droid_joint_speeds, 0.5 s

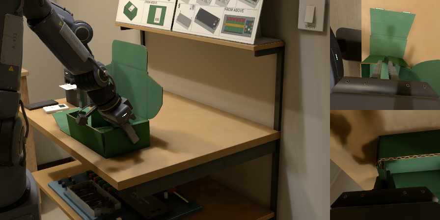R joints -61 35 -48 124 -16 9 32, 456 -108 821, 50 1 -87, -1 100 0, 9. L joints -41 27 -28 103 -7 58 -69, 429 121 873, -1 -1 -100, 100 4 -1, 18. Torso joints 393. Base. Camera -160 -1176 1287, 54 79 -30, 82 -57 -3

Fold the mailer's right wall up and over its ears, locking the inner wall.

[-0.01, 0.00, -0.02, 0.01, 0.00, -0.01, 0.01, 0.96, -0.01, -0.09, -0.18, -0.02, 0.21, 0.16, 0.35, 0.87, 0.000, 0.000, 0.000, 0.000]
